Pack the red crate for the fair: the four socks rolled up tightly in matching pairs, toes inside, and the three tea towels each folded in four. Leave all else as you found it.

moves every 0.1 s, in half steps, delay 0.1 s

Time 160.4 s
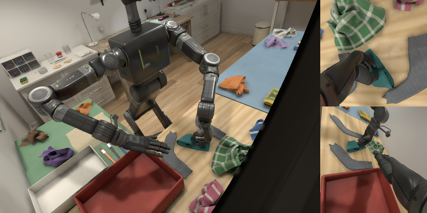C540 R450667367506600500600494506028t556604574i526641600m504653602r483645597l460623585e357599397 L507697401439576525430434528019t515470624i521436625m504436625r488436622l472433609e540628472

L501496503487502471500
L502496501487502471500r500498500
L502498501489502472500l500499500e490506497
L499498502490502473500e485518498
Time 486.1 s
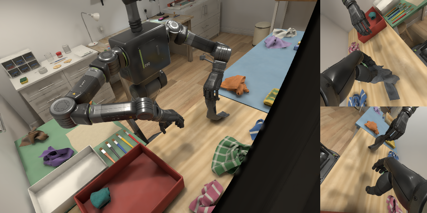C540 R479664399501600500584500555060t515509624i521584625m504584625r487585622l472587609e384605380 L535657441505600505565493576002t517458622i521440626m504442625r487447622l473445609e566636524

L524438526495494504500
L524440526496494502500
L523444523498496503500t500487495
L522450522498496503500
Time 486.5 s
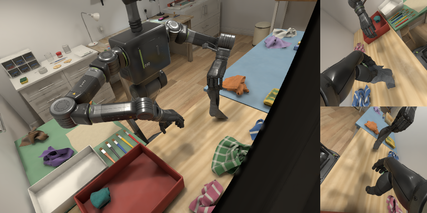C540 R480664399501600500584500555060t515509624i521584625m504584625r487585622l472587609e384605380 L540644445502600501562498578002t517458622i521440626m504442625r487447622l473445609e569631528

L517460518496496502500
L512472514i499514495m500505498
L507484509
hold
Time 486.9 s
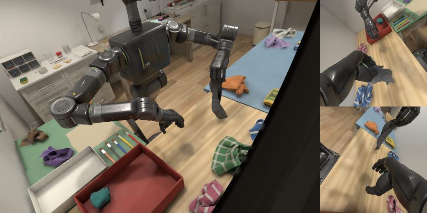C540 R480664399501600500584500555060t515509624i521584625m504584625r487585622l472587609e384605380 L543637449501600500560500580002t517458622i521439626m504442625r487447622l473445609e571627531

Lt501487495
hold
hold
hold
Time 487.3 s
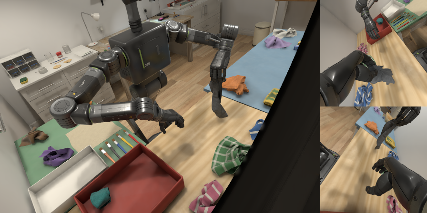C540 R480664399501600500584500555060t515509624i521584625m504584625r487585622l472587609e384605380 L543637449501600500560500580002t516458622i520440626m504442625r487447622l473445609e571627531

hold
hold
hold
hold
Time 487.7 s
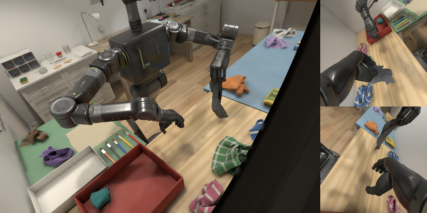C540 R480664399501600500584500555060t515509624i521584625m504584625r487585622l472587609e384605380 L543637449501600500560500580002t516458622i520440626m504442625r487447622l473445609e571627531

hold
hold
hold
hold
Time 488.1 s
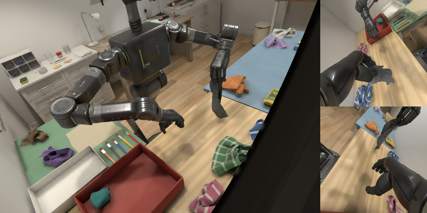C540 R480664399501600500584500555060t515509624i521584625m504584625r487585622l472587609e384605380 L543637448501600500560500580002t516458622i520440626m504442625r487447622l473445609e571627531

hold
hold
hold
R493496496 L493506496
R488496488500498500500 L486512489
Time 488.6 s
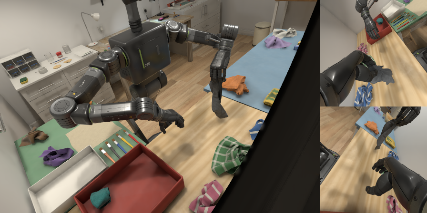C540 R479664399501600500584500555060t515509624i521584625m504584625r487585622l472587609e384605380 L543637448501600500560500580002t516458622i520440626m504442625r487447622l473445609e571627531

R482496480500496500500 L477520479
R479496473500496500500 L472526474
R477496472500496500500 L467530469
R479494473500494500500 L466530468500500500500
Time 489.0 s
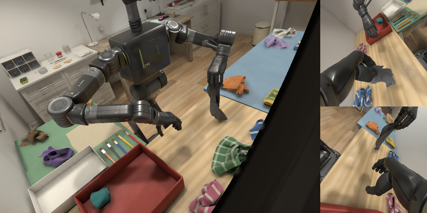C540 R476663394501600500582500557060t515509624i521584625m504584625r487585622l472587609e381605381 L538642443501600500560500580002t516458622i520440626m504442625r487447622l473445609e570630528

R480494474 L467532466501502498500
R480494474499496502500 L465532465
R482496475499496502500 L465530465501502498500
R486496477500496500500 L466530468503504499500
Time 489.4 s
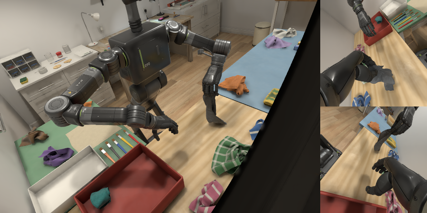C540 R471662388500600500580500560060t515509624i521584625m504584625r487585622l472587609e378604383 L531649436501600501561498579002t516458622i520440626m504442625r487447622l473445609e567633520

R487496478500496500500 L467532469504504498500
R486494480500494500500 L467534469502504497500
R488494481 L467536469502504497500
R488496481500496500500 L468536471502504497500
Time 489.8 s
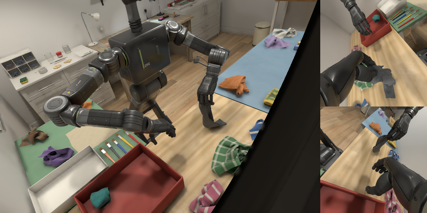C540 R468662383501600500578499563060t515509624i521584625m504584625r487585622l472587609e377604383 L524656428503600504564495577002t517458622i520440626m504442625r487447622l473445609e563636512

R490496482499496502500 L468538471502504497500
R489496484499496502500 L470538473502504497500
R492494486500496500500 L470540473502504497500
R493496489500496500500 L469540474505504496500
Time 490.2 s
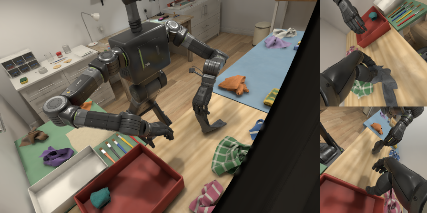C540 R466661379500600500576500565060t515509624i521584625m504584625r487585622l472587609e377604383 L517665422506600506566491575002t517458622i520440626m504442625r487447622l473445609e559639504

R496498491 L469542474505502496500m500505498
R495498492500498500500 L471540475504502493500
R497498493500496500500 L471542475506502494500r500501500
R496498495 L471542475506502494500t501486494
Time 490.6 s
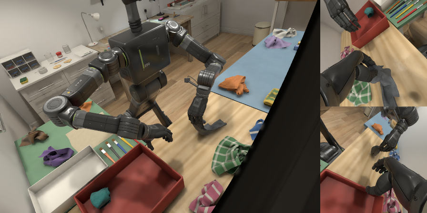C540 R465661376501600500575499566060t515509624i521584625m504584625r487585622l472587609e377604383 L511674416510599510567486573002t517458622i520440626m504443625r487447622l473445609e553642497

R498498496 L473540479503500495500
R499496497499498502500 L475534483503500495500
L482528487
R501498503498498499500 L489520491502500497500
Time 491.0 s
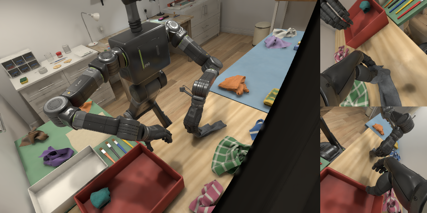C540 R464661375500600500574500568060t515509624i521584625m504584625r487585622l472587609e378604383 L505683411514598514567480572002t517458622i520440626m504443625r487448622l473445609e547644491

L495510497l500501500
hold
hold
hold
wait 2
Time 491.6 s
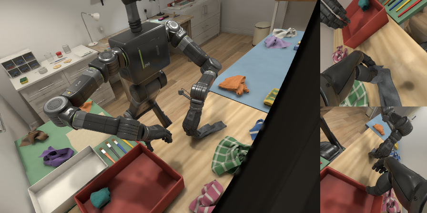C540 R464661375501600500573500568060t515509624i521584625m504584625r487585622l472587609e378604383 L505685410515598515566479572002t517458622i520440626m504443625r487448622l473446609e545644489

R501496505
hold
hold
hold
L505498508495502504500
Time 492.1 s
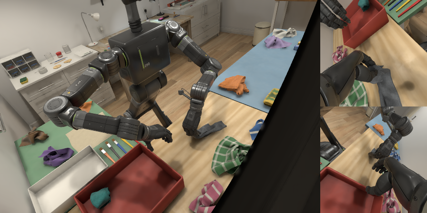C540 R465661375501600499573500568060t515509624i521584625m504584625r487585622l472587609e378604383 L505685410515598515566479572002t517458622i520440626m504443625r487448622l473446609e545644489

L509500512492502509500
L517502518486502515500
L520502521482502517500
L523504523479502520500
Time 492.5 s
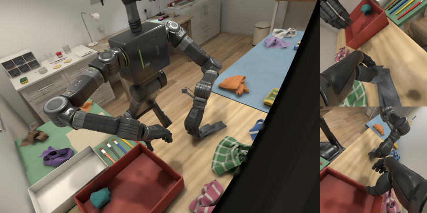C540 R465661375501600500573500568060t515509624i521584625m504584625r487585622l472587609e378604383 L507686412507599507568490572002t517458622i520440626m504443625r487448622l473446609e547646494

L523506523477504523500
L524508526477504523500
L527508525478502522500
L527508525477502523500
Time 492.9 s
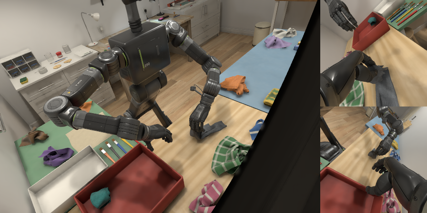C540 R465661375501600500573500568060t515509624i521584625m504584625r487585622l472587609e378604383 L511687416491599491570513570002t517458622i520439626m504443625r487448622l473446609e550652508

L526508523477502523500
L528510524477502523500
L526510523478504524500
L524512522478504524500
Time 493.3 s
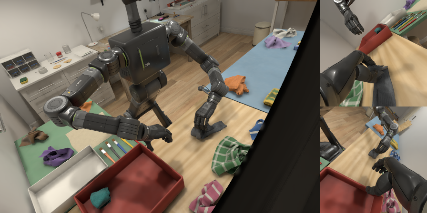C540 R465661375501600500573500568060t515509624i521584625m504584625r487585622l472587609e378604383 L516689420474593475567536565001t517457622i520439626m504443625r487448622l473446609e550656521

L524514522477502523500
L523516521478502522500
L520516517479502523500
L517516515479502523500
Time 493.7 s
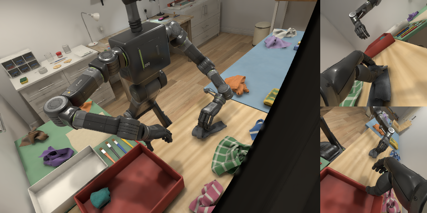C540 R465661375501600500573500568060t515509624i521584625m504584625r487585622l472587609e378604383 L521692423459582461560557556001t517457622i520439626m504442625r487448622l473446609e545661528

L515516514481502519500
L510512511486502515500
L508508507489502510500
L502504504494500506500
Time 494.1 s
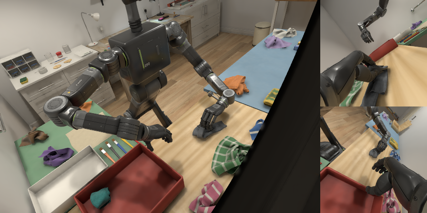C540 R465661375501600500573500568060t515509624i521584625m504584625r487585622l472587609e378604383 L523694425448571452552571548001t517457622i520440626m504442625r487448622l473446609e539665529

hold
hold
hold
L498500499500502500500
L491500495499502502500
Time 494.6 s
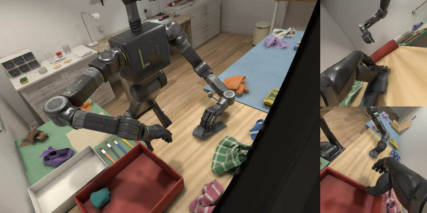C540 R465661375501600499573500568060t515509624i521584625m504584625r487585622l472587609e378604383 L523695425447569451551572547001t517457622i520440626m504442625r487448622l473446609e538666528

L486500489498502503500
L480502486496502502500
L477502484495502504500e492502481
L477502484495502504500t500487495
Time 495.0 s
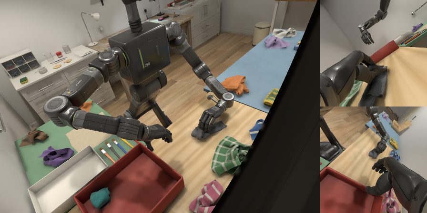C540 R465661375501600499573500568060t515509624i521584625m504584625r487585622l472587609e378604383 L519695422445567451550574545001t517457622i520440626m504443625r487448622l473446609e537667526

L476502481
L475502483498500503500
L477500484
L479500488m500506498
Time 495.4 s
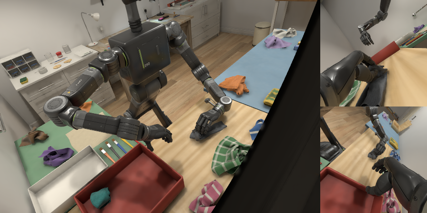C540 R465661375501600500573500568060t515509624i521584625m504584625r487585622l472587609e378604383 L514696418443565450549576543001t517457622i520440626m504442625r487448622l473446609e534667522

L483500490
L488500493
L495500497499500502500
hold
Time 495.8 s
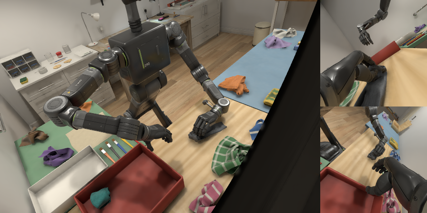C540 R465661375501600499573500568060t515509624i521584625m504584625r487585622l472587609e378604383 L511696416443565450549576543001t517457622i520440626m503443626r487448622l473446609e533668520

hold
L505496508
L510496511497500501500
L515498514
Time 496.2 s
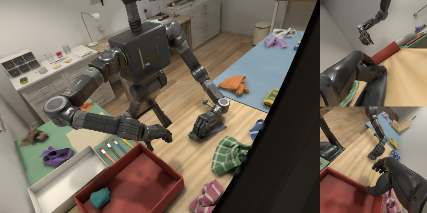C540 R465661375501600500573500568060t515509624i521584625m504584625r487585622l472587609e378604383 L511696416442564449548577542001t517457622i520440626m503443626r487448622l473446609e532668520

L517498515498500503500
L517496515497500505500
L515492514495500504500
L512488512493500508500
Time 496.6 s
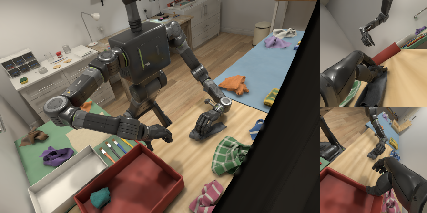C540 R465661375501600499573500568060t515509624i521584625m504584625r487585622l472587609e378604383 L515696419441562448546579541001t517457622i520440626m503443626r487448622l473446609e533668521

L507484509491500511500
L499488502492500509500
L493494496494500506500
L487498490
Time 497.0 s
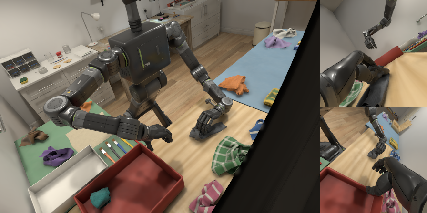C540 R465661375501600499573500568060t515509624i521584625m504584625r487585622l472587609e378604383 L515693419437555445541583536001t517457622i520440626m503443626r487448622l473446609e532669522

L482498487499500502500
L484498488499500502500
L487498490
Li500515495
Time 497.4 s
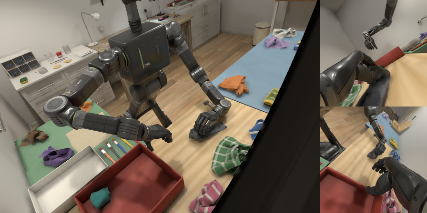C540 R465661375501600500573500568060t515509624i521584625m504584625r487585622l472587609e378604383 L512693417437554444540584536001t517457622i520440626m503443626r487448622l473446609e530670519

L498498499
hold
Lt500486495r500501500
hold
L502500504501500498500m501506497l500501500
L503502507504500493500t500486494
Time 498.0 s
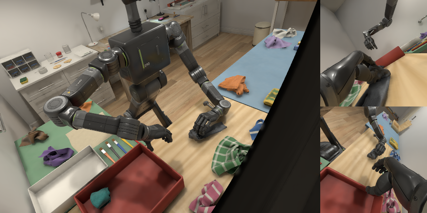C540 R465661375501600499573500568060t515509624i521584625m504584625r487585622l472587609e378604383 L511693416437554444540584536001t517457623i521440626m503443626r487449622l473446609e529670518

L507504509509500489500
L507506509512500488500e522492513
L507506509510500487500e523490512
L508506507510500487500e520492510
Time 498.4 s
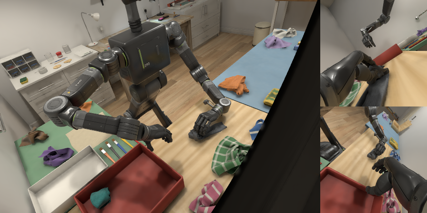C540 R465661375501600500573500568060t515509624i521584625m504584625r487585622l472587609e378604383 L512695417440561448545580540001t517457623i521440626m504443626r487449622l473447609e532669521

L506502506513500487500t500489495i499513495m500505497r500499500l500499500
L502500504515500483500t499498498i500507497m500501498r500495500l500495500
L501496503516500481500t498508501i500501498m500497499r500492499l500492500
L499494502517500480500t498510502i500499499m500496500r500492499l499491500
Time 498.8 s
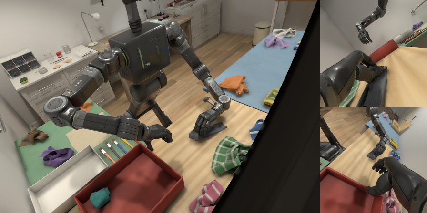C540 R465661375501600500573500568060t515509624i521584625m504584625r487585622l472587609e378604383 L514696418447571454553570547001t517458623i521440626m504443625r487448622l473446609e536667523

L499494502517500480500t498510502i500498500m500496501r500493500l500493500
L501496503517500480500t499506501
L499496502517500480500t500502500
L500494500517500480500t500499500
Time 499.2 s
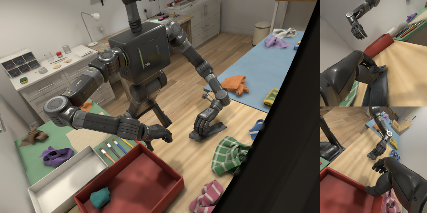C540 R465661375501600499573500568060t515509624i521584625m504584625r487585622l472587609e378604383 L514696419459584464563555555015t515469624i521439625m504439625r487439621l472437609e542663523

L499496502517500480500
L501496503517500480500t500499500i500499500r500499500l500499500
L499496502520500479500t500502500i500497500m500497500r500497500l500497500
L499498502522500476500t500501500i500499500m500500499r500499500l500499500
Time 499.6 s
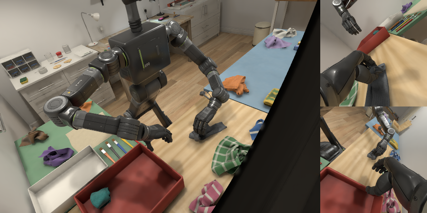C540 R465661375501600500573500568060t515509624i521584625m504584625r487585622l472587609e378604383 L514696419472593475570538561014t515468624i521439625m504438626r487438622l472436609e548658520

L499498502522500476500t500505500i500495500m500495500r500495500l500495500
L502498501519500476500t500501500i500499500m500499500r500499500l500499500e518472466
L502498501517500480500t500506500i500495500m500494500r500495500l500495500
L502500504515500483500t500502500i500498500m500499500r500499500l500499500
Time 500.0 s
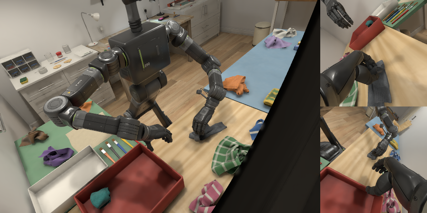C540 R465661375501600499573500568060t515509624i521584625m504584625r487585622l472587609e378604383 L515696419489599490574515565021t515471624i521435625m504435625r487434622l472432609e552653514

L500500504514500485500t500506500i500495500m500495500r500495500l500495500
L499498502514502485500i500495500m500496500r500495500l500495500
L497498501514502485500t500504500i500496500r500496500
L497500501515500483500t501500500i500501500m501500500r500501500l500500499
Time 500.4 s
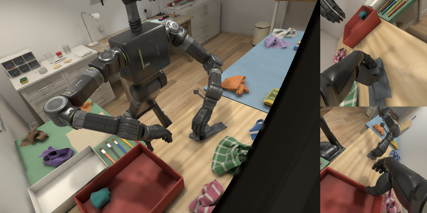C540 R465661375501600499573500568060t515509624i521584625m504584625r487585622l472587609e378604383 L515696420501600500575499566030t515476624i521430625m504431625r487430622l472428609e553649509

L497500501516500481500t500504500i500497500m500496500r500497500l500497500
L497500501519500476500t501500500i499500500m500499500r501500500l500501500
L498500499523500474500t500506500i500494500m500494500r500494500l500494500
L498500499522500476500i500495500m500494500r500495500
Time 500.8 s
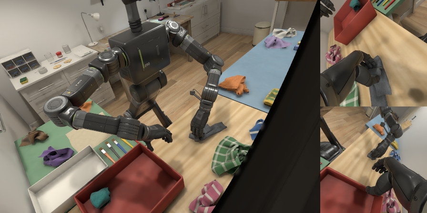C540 R465661375501600499573500568060t515509624i521584625m504584625r487585622l472587609e378604383 L515697420515598513574480565036t515479624i521428625m504428625r488427622l472425609e552646501

L497500501516500481500m500494500
Lm500495500
Ll500499500
Lm500497501
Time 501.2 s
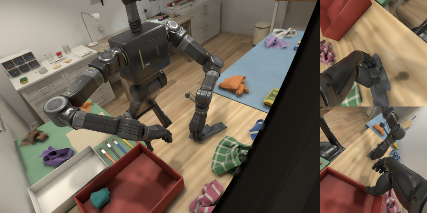C540 R465661375501600500573500568060t515509624i521584625m504584625r487585622l472587609e378604383 L515697420528593524570463561045t515483624i521423625m504423625r488423622l472421609e549643493

hold
L499496502t500502500i500498500m500497501r500499500l500499500
L500488500499500502500
L501480498495500504500i500498500
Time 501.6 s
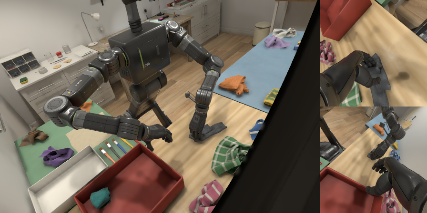C540 R465661375501600499573500568060t515509624i521584625m504584625r487585622l472587609e378604383 L516697420528593524570464561046t515483624i521423625m504422625r488422622l472420609e549643493

L501476498494500506500r500499500
L496476495494500506500m499500500
L491484488m500502500
L485494482500500500500i500501500
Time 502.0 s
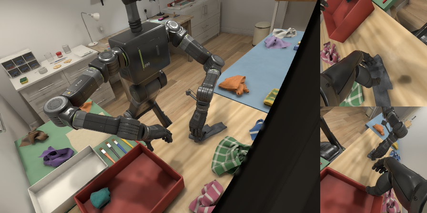C540 R465661375501600500573500568060t515509624i521584625m504584625r487585622l472587609e378604383 L515693419524595521571468562049t515485624i521421625m504419626r487421622l472420609e551643494

L478500475
L477502472501500498500
L477504472502500497500
L481506477503500495500
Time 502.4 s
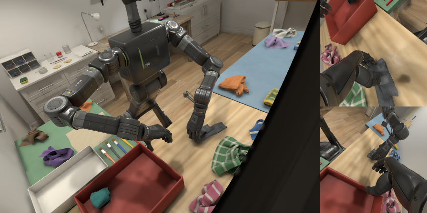C540 R465661375501600500573500568060t515509624i521584625m504584625r487585622l472587609e378604383 L511693413524595521571468562048t515485624i521422625m504421626r487421622l472420609e547642488

L484512484503500495500
L488518488503500495500
L492518493503500495500
L495512497502500497500
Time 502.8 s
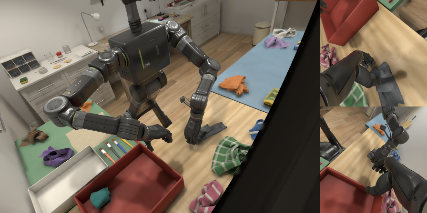C540 R465661375501600500573500568060t515509624i521584625m504584625r487585622l472587609e378604383 L508695409528593524570463561048t515485624i521422625m504421626r487421622l472420609e542641482

L497506501501500498500
L499500502
hold
hold
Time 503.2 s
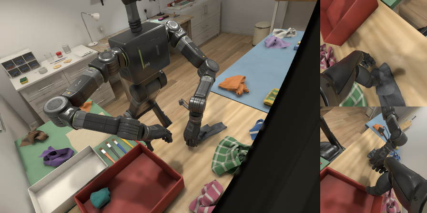C540 R465661375501600500573500568060t515509624i521584625m504584625r487585622l472587609e378604383 L507697408530592525569461561048t515485624i521422625m504421626r487421622l472420609e540641481

L502494504501500498500t500503500i500496500m500497500r500497500l500496500
L504490505502500497500i500497500m500498500l500497500
L505488508502500497500t500505500i500494500m500495500r500495500l500494500
L505488508504500498500t500502500i500498500m500498500r500498500l500498500
L507488509504500498500t500506500i500495500m500494500r500495500l500495500
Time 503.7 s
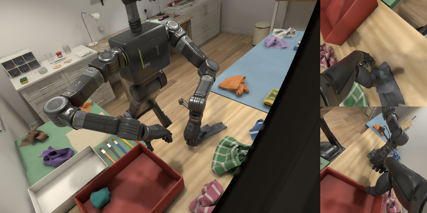C540 R465661375501600500573500568060t515509624i521584625m504584625r487585622l472587609e378604383 L508696409531591526569459560054t515488624i521418625m504419626r487418622l472416609e540641481

L506488506502500497500t500502500i500499500m500498500r500498500l500499500
L508492507500500500500t500506500i500494500m500494500r500494500l501496499
L507496509498500503500t500502500i500498500m500498500r500498500l501499500
L505500510495500504500t500506500i500494500m500494500r500494500l500494499
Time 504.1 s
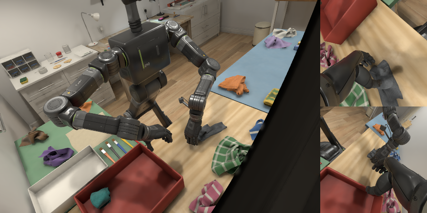C540 R465661375501600500573500568060t515509624i521584625m504584625r487585622l472587609e378604383 L509694410532590528568457560062t515492624i521415625m504414626r487414622l472412609e541640480

L508500510495500504500t500503500i500498500m500498500r500498500l500498500
L508498510495500504500t500507500i500494500m500494500r500494500l500495498
L507498509t500503500i500497500m500498500r500497500l500498499
L507500509498500503500t500506500i500494500m500494500r500493500l500495498
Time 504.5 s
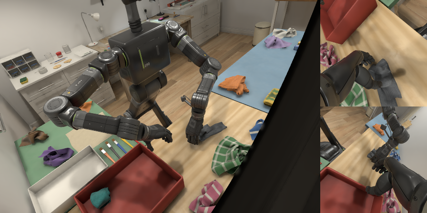C540 R465661375501600500573500568060t515509624i521584625m504584625r487585622l472587609e378604383 L511694411529592525569461561073t515497625i521409626m504409626r487409622l472408608e544641484

L507500509497500505500t500503500i500497500m500497500r500497500
L508500510495500504500t500506500i500494500m500493500r500494500l500495498
L509500508496500502500t500503500i500497500m500497500r500497500
L508498507498500503500t501505500i500495500m500494500r500494500l500496498
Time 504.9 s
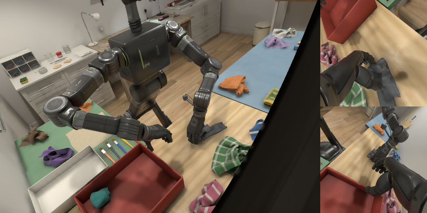C540 R465661375501600500573500568060t515509624i521584625m504584625r487585622l472587609e378604383 L512695413527594523570465562084t515503625i521403626m504404626r487403622l472402606e545642487

L507498509498500503500
L507500509498500503500t500505499i500495499m500494499r500495500l500496498
L507502509496500502500t500503499
L505504508495500504500
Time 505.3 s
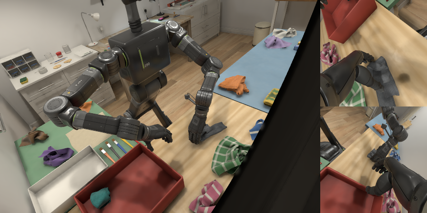C540 R465661375501600500573500568060t515509624i521584625m504584625r487585622l472587609e378604383 L514695414525594521571467562095t515508624i521398625m504398626r487397622l472398604e547643489

L505510508495500504500m500499500
L504516505494500506500
L502518504493500508500
L502512504
